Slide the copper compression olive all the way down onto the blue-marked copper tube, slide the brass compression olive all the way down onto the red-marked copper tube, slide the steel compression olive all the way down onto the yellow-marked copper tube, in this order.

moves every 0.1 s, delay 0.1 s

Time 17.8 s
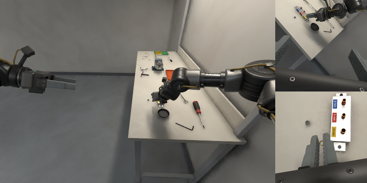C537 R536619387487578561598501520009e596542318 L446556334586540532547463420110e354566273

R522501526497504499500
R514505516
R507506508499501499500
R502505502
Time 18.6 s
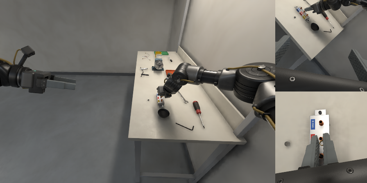C537 R546621398492582557599500514009e594544319 L446556334586540531547463420110e354566273

R498500507
R497501507
R498501505
R499502502
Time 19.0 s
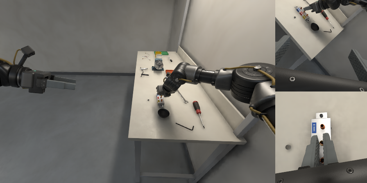C537 R545621400492582557599500514009e592545319 L446556334586540531547463420110e354566273

R500502501
R501502500
R500502499
R500501499502501501500
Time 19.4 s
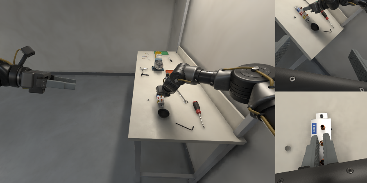C537 R545622401492582557599500514009e592546319 L446556334586540531547463420110e354566273

R500500498504501501500
R500500498508500501500
R500500498510499502500e516504496
R500501498511499502500
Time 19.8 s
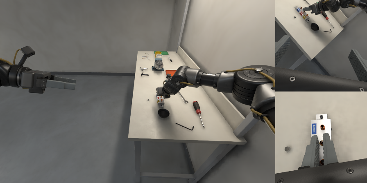C537 R545622400492577564599499513009e594547319 L446556334586540531547463420110e354566273

R500501499510500502500
R500502499
R500503500
hold
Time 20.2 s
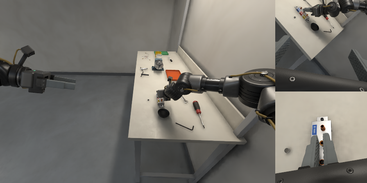C537 R545623400490569572599500514009e599549317 L446556334586540531547463420110e354565273

hold
hold
R500504500
R500506500
R500507500499500500500
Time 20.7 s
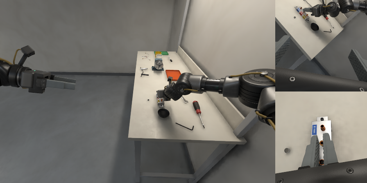C537 R545623400490569572599500514009e599549318 L446556334586540532547463420110e354566273

R500505500
R500503500
R500503500
hold
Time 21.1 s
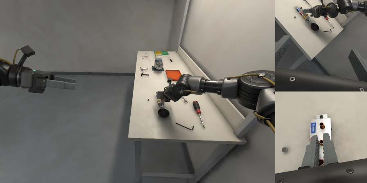C537 R545625400490569571599500514009e599550318 L446556334586540532547463420110e354565273

R500501500500500500510
hold
hold
hold
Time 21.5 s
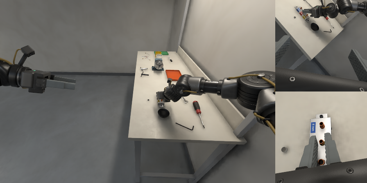C537 R545626400490569571599500514019e599551318 L446556334586540532547463420110e354565273

hold
hold
R500494500
R500489500
R497483500
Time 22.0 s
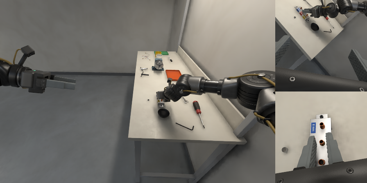C537 R545624400490569571599500514019e599550317 L446556334586540531547463420110e354565273

R493483499500499500500
R483490499500497500500
R473501498500496500504e483499505
R462508498500495500500e474504508
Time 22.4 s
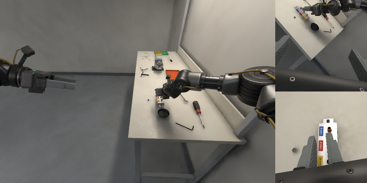C537 R540620400488569571599500516019e598547318 L446556334586540531547463420110e354565273

R459509498500494500505e472505508
R463511498500494500500
R473512498500495500500
R485512499500497500500
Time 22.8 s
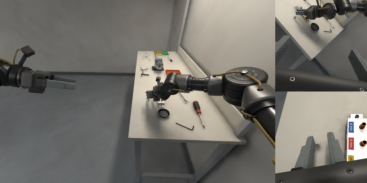C537 R525624399483569570597500524024e588549320 L446556334586540531547463420110e355565273

R494510499500498500500
hold
R501502500
hold
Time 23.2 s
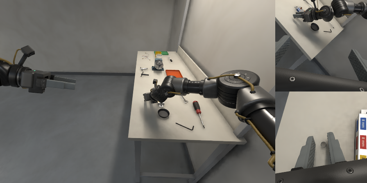C537 R522627399481570569597500526024e585552321 L446556334586540531547463420110e354565273

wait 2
R500503500
R500506499
R500508499
R500507500
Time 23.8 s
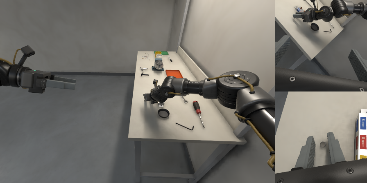C537 R523628399481570569597500526024e585553321 L446556334586540531547463420110e354565273

R500506500
R500504500
hold
hold
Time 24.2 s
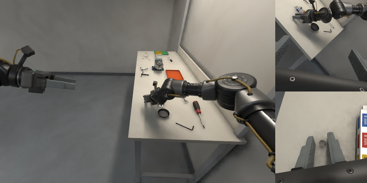C537 R523631399481570569597500526024e584555321 L446556334586540531547463420110e354565273

R500499499501500500476
hold
R500500500
hold
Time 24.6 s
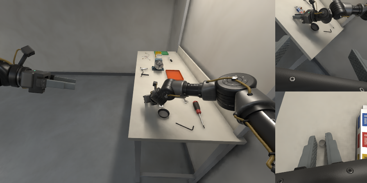C537 R522631399481569570597500526012e585555321 L446556334586540531547463420110e354565273

R500500500
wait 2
R500494500499500500500
R501487500498501500500
R502477499497502500500
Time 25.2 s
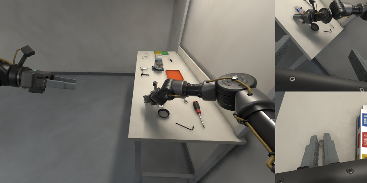C537 R522630399481569570597500526011e584554321 L446556334586540531547463420110e354565273

R506472497495503499500
R516474493495504499500
R528483488494504498500
R538493484494504499500
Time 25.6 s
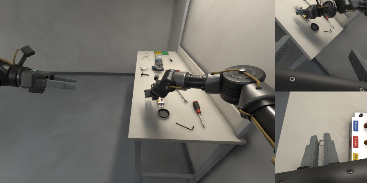C537 R525620398484573567597500522011e586547321 L446556334586540531547463420110e355565273

R542498483493504499500
R538502484494504499500e526492492
R529502487495503499500e519492493
R518504492497502499500
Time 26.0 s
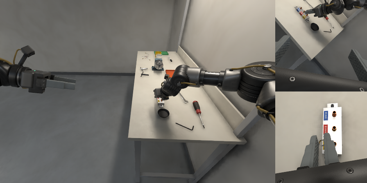C537 R540619391489579561599501517011e597543318 L446556334586540531547463420110e354566273

R509507496498501499500
hold
hold
hold
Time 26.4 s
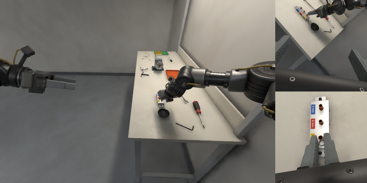C537 R546621389491581559599500515011e600543316 L446556334586540531547463420110e354566273

hold
hold
R499500504
R498501508
R497501508
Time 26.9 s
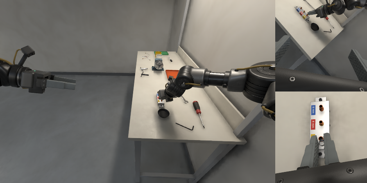C537 R545621390491581559599500515011e600543317 L446556334586540532547463420110e354566273

R498501506
R499501503
R500502501
R500503500
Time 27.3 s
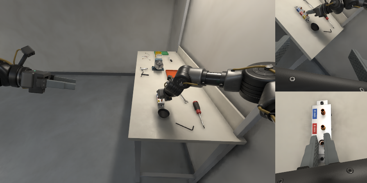C537 R544622392491581559599500515011e598544317 L446556334586540531547463420110e354566273

R500503499
R500501498502501500500
R500501498504500501500
R500501498507500501500
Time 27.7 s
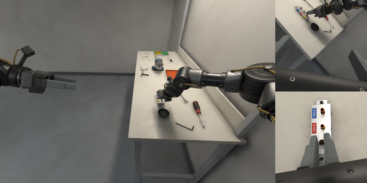C537 R545622392492579560599500514011e598544317 L446556334586540531547463420110e354566273

R500501498510500502500
R500501499511500502500
R500501499509500502500
R500501499506500501500
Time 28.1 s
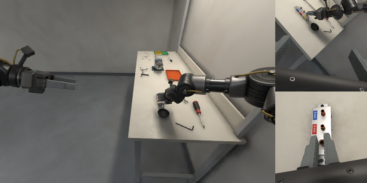C537 R544623392490570570599500515011e602547316 L446556334586540531547463420110e354566273

R500502500
hold
hold
hold
R500505500499499500500
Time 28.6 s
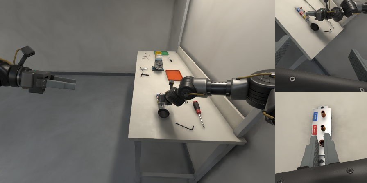C537 R545623392490567573599500514011e604549316 L446556334586540532547463420110e354566273

R500507500498499500500
R500507500498500500500
R500504500
R500503500
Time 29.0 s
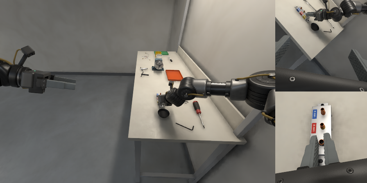C537 R545625391489569572599500515011e604549316 L446556334586540531547463420110e354565273

hold
R500501500
R500501500500500500510
hold
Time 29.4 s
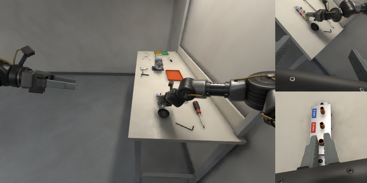C537 R545625392489569572599500515011e604550316 L446556334586540531547463420110e354566273

hold
hold
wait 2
R500495500
R500489500500500500503
